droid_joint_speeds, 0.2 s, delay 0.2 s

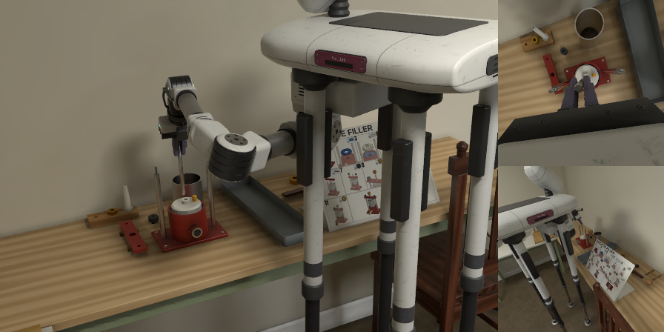R joints -106 95 72 128 76 78 -2, 590 211 283, 36 -14 -92, -38 -93 -1, 11. Torso joints 670. Base. Camera -789 1124 894, 70 -60 -38, -66 -75 -5

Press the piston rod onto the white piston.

[-0.01, -0.01, 0.02, 0.01, 0.01, -0.01, 0.01, 1.00, 0.000, 0.000, 0.000, 0.00]
